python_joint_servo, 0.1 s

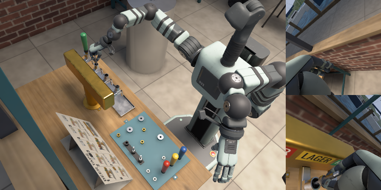R joints 155 75 40 99 77 16 -36, 474 -511 282, 5 -1 -100, 79 -61 4, 0, tips 13 32 104, 13 49 105, 6 38 53, -8 36 46. L joints 166 4 16 71 73 -48 -13, 498 301 542, 1 0 -100, -66 -75 -1, 81, tips 13 10 103, 18 -89 104, 3 -89 105, -11 -90 102. Torso joints 691. Base. Camera 862 337 1237, -39 -43 -81, -80 60 7
right.servo_j([2.697, 1.309, 0.690, 1.729, 1.338, 0.283, -0.629])
right.gripper.move(0.000)
right.move_thumb(0.013, 0.032, 0.104)
right.move_index(0.013, 0.049, 0.105)
right.move_middle(0.006, 0.038, 0.053)
right.move_ring(-0.008, 0.036, 0.046)
left.servo_j([2.894, 0.073, 0.281, 1.245, 1.266, -0.832, -0.218])
left.gripper.move(0.081)
left.move_thumb(0.013, 0.010, 0.103)
left.move_index(0.018, -0.089, 0.104)
left.move_middle(0.003, -0.089, 0.105)
left.move_ring(-0.011, -0.090, 0.102)
torso.move(0.691)
base.move(0.000, 0.000, 0.000)

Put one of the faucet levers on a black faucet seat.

right.servo_j([2.690, 1.313, 0.686, 1.734, 1.329, 0.292, -0.620])
right.move_thumb(0.014, 0.040, 0.101)
right.move_index(0.014, 0.041, 0.103)
left.servo_j([2.894, 0.073, 0.282, 1.246, 1.266, -0.832, -0.218])
